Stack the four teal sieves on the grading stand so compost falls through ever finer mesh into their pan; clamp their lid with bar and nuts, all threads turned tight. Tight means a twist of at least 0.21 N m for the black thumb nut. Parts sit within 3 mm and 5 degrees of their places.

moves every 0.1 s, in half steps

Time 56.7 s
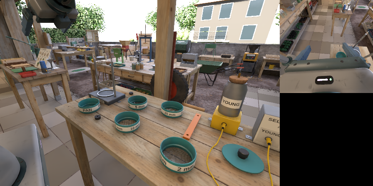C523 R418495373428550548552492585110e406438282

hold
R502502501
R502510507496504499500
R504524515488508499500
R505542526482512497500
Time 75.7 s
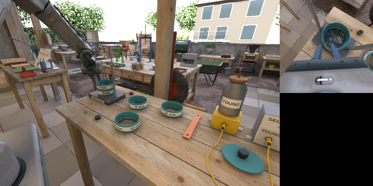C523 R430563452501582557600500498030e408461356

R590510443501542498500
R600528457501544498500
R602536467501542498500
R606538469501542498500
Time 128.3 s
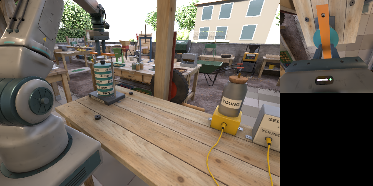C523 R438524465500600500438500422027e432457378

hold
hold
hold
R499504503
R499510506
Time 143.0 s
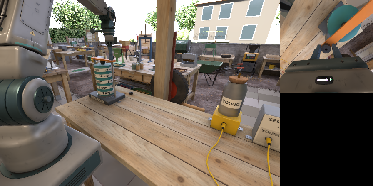C523 R455530451500600500469500595038e427452370

R500500500499392503500
R500500500499392503500
R500500500500392500500
R501500497500394500500
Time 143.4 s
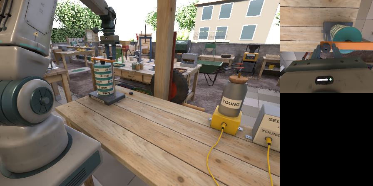C523 R455530451500600500411500546038e432452370

R501500497500394500500
R502500499501392502500
R500500500501392502500e511500498
R500500500500392500500
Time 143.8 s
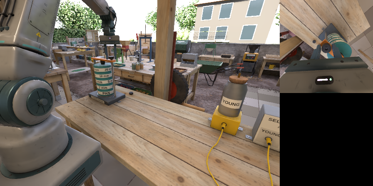C523 R455530451500600500404500471038e435451368

R498500501500392500500
R500500500500392500500
R502500499500392500500
R500500500501392502500
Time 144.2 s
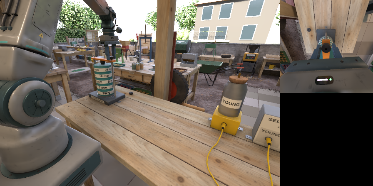C523 R455530451500600500453500412038e438451368

R500500500501394502500
R503500501500394500500
R502500499500392500500
R500500500500392500500
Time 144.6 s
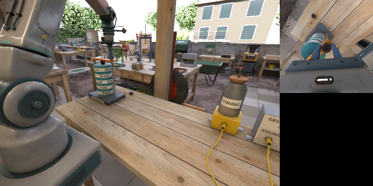C523 R455530451500600500529500404038e442451367

R500500500501392502500
R500500500501408502462
R500500500500482500500
R500500500500564500500
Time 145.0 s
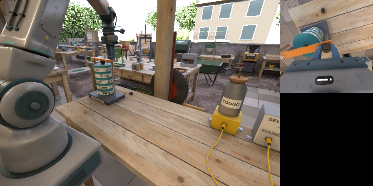C523 R455530451500600500560500420030e445452366

R500500500499606498500
R500500500499616498500
R500500500499616498500
R500500500499616498500
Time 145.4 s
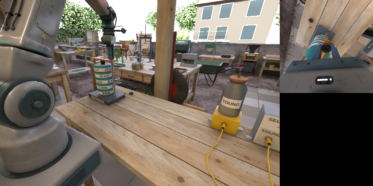C523 R455530451500600500482500402030e441451367

R500498500499616498500e474498508
R500498500499616498500
R499498498499616498500
R499498498498616501500
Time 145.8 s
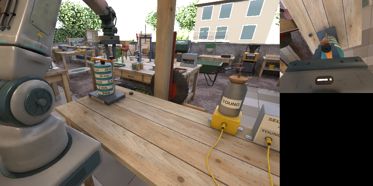C523 R455530451500600500421500439030e437451368

R499498498498616501500
R497498499499616498500
R497498499499616498500
R497498499498616501500
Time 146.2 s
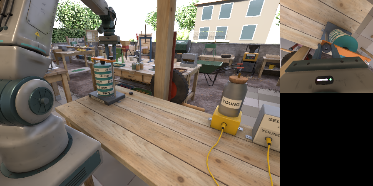C523 R455530451500600500404500528030e433451369

R497498499500616500500
R497498499500616500500
R497498499500616500500
R497498499499616498500
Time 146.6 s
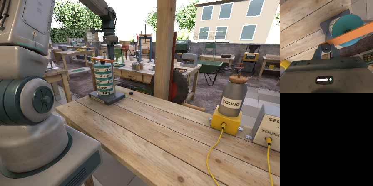C523 R455530451499600500457500590030e429451370

R497498499500616500500e472506509
R497498499499616498500
R497498499499616498500
R497498499500616500500
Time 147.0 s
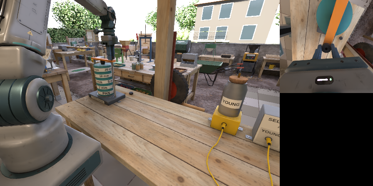C523 R456530451500600500538500592030e424453371

R497498499500616500500
R496496501500616500500
R496496501500616500500
R496496501500616500500
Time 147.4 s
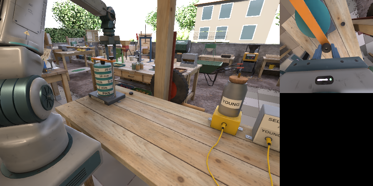C523 R456530451500600501594500534030e419454373

R496496501500616500500
R496496501500608500500
R496496501500570500500
hold
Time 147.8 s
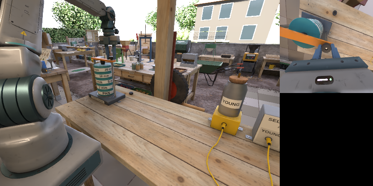C523 R456530451500600501597500474030e415456375

hold
hold
R496496501500452500510
R496496501498406501508
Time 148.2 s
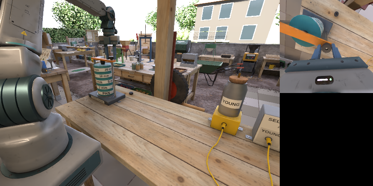C523 R455530451500600501600500493040e415455374

R498496501498384501500
R503500501500384500500
R503500498501386502500
R501500497501386502500
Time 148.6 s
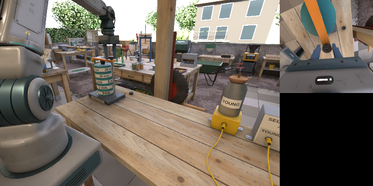C523 R455530451500600500572500569038e421453372

R502500499500384500500
R503500501500384500500e517496496
R500500500500386500500
R498500501499384503500
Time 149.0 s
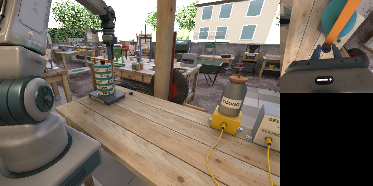C523 R455530451500600500498500600038e425452371

R500500500499384503500
R502500499500386500500
R501500497500386500500
R499500498500384500500
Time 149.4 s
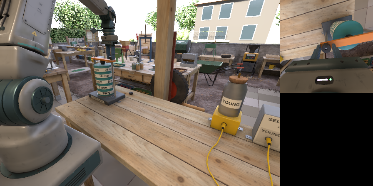C523 R455530451500600499424500565038e430452370

R501500502501384502500
R500500500501384502500
R500500500500386500500
R502500499500386500500
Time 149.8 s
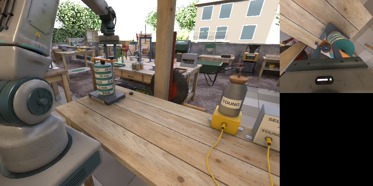C523 R455530451500600500401500488038e434451369

R500500500500384500500
R500500500500384500500
R500500500500384500500
R502500499499386503500e513500498
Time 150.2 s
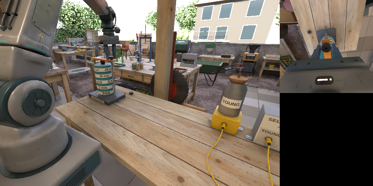C523 R455530451500600500443500418038e438451368

R502500499499386503500
R500500500501384502500
R500500500502384499500
R502500499500386500500
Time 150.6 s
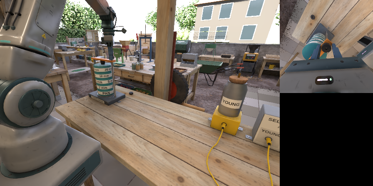C523 R455530451501600500522500402038e442451367

R500500500500386500500
R500500500501400502462
R500500500501476502500
R500498500500562500500
